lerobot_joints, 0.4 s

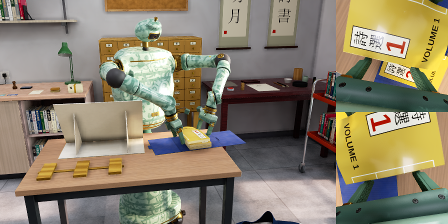R joints 103 24 -123 105 -105 49 -9, 438 -46 80, 6 29 -95, 97 -23 -1, 91. L joints 106 26 -129 93 -75 48 -66, 471 93 81, -7 -32 -94, -98 22 0, 91. Torso joints 351. Base. Camera 1545 -914 672, -77 56 -30, 59 81 -1
{"right_j1.pos": 102.6, "right_j2.pos": 23.7, "right_j3.pos": -123.1, "right_j4.pos": 104.9, "right_j5.pos": -105.3, "right_j6.pos": 48.5, "right_j7.pos": -9.2, "right_grip.pos": 83, "left_j1.pos": 105.8, "left_j2.pos": 25.7, "left_j3.pos": -129.3, "left_j4.pos": 93.4, "left_j5.pos": -75.5, "left_j6.pos": 48.2, "left_j7.pos": -66.0, "left_grip.pos": 83, "t1.pos": 351.1, "forward.pos": 0.0, "left.pos": 0.0, "turn_left.pos": 0.0}

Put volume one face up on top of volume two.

{"right_j1.pos": 102.5, "right_j2.pos": 15.6, "right_j3.pos": -123.6, "right_j4.pos": 113.9, "right_j5.pos": -120.8, "right_j6.pos": 52.7, "right_j7.pos": 19.7, "right_grip.pos": 83, "left_j1.pos": 104.6, "left_j2.pos": 35.4, "left_j3.pos": -128.4, "left_j4.pos": 104.8, "left_j5.pos": -84.9, "left_j6.pos": 49.6, "left_j7.pos": -67.6, "left_grip.pos": 83, "t1.pos": 352.6, "forward.pos": 0.0, "left.pos": 0.1, "turn_left.pos": 0.0}
